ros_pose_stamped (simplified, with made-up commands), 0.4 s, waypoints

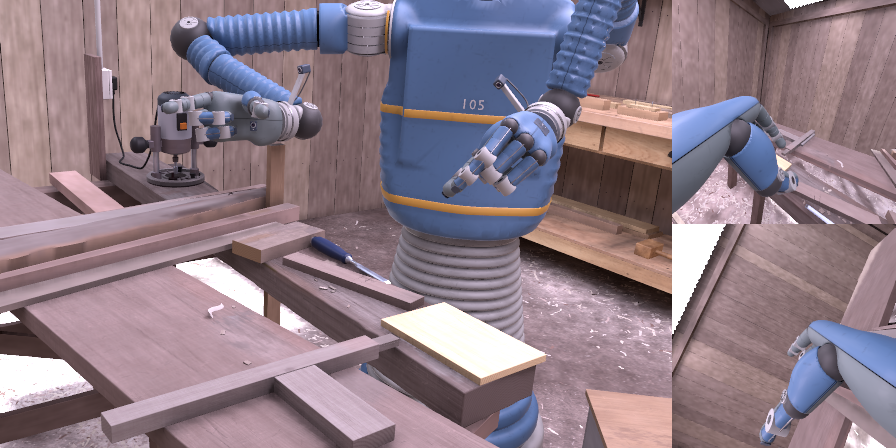R 601 -499 278, 99 10 12, 10 -99 -2, 110, tips 26 -18 196, 27 167 197, 10 70 120, -19 64 107. L 687 -19 197, 37 -67 -65, -92 -17 -34, 38, tips 27 -28 198, 27 -114 200, 11 -69 118, -18 -64 106. Camera 1968 -20 510, -94 -16 -30, -18 98 5
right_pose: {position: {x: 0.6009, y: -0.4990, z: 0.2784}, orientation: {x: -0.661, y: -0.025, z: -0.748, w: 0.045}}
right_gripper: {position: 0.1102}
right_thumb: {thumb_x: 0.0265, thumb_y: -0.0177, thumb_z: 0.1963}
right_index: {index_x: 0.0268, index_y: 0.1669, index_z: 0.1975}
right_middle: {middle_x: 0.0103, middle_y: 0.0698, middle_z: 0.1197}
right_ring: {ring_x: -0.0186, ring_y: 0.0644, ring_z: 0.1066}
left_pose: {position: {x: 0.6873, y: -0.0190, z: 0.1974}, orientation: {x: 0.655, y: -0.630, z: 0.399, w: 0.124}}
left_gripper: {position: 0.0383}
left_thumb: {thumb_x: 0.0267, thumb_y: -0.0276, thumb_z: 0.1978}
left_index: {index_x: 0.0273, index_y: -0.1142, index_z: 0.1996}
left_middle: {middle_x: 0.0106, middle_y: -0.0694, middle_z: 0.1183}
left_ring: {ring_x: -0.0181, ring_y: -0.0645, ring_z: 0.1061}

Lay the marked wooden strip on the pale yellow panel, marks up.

right_pose: {position: {x: 0.6010, y: -0.4989, z: 0.2785}, orientation: {x: -0.661, y: -0.027, z: -0.748, w: 0.045}}
right_gripper: {position: 0.1103}
right_thumb: {thumb_x: 0.0263, thumb_y: -0.0173, thumb_z: 0.1964}
right_index: {index_x: 0.0267, index_y: 0.1668, index_z: 0.1975}
right_middle: {middle_x: 0.0105, middle_y: 0.0697, middle_z: 0.1192}
right_ring: {ring_x: -0.0187, ring_y: 0.0644, ring_z: 0.1065}
left_pose: {position: {x: 0.6985, y: -0.0868, z: 0.1540}, orientation: {x: 0.629, y: -0.745, z: 0.223, w: 0.001}}
left_gripper: {position: 0.0341}
left_thumb: {thumb_x: 0.0267, thumb_y: -0.0341, thumb_z: 0.1974}
left_index: {index_x: 0.0271, index_y: -0.1167, index_z: 0.1996}
left_middle: {middle_x: 0.0106, middle_y: -0.0705, middle_z: 0.1192}
left_ring: {ring_x: -0.0181, ring_y: -0.0644, ring_z: 0.1060}
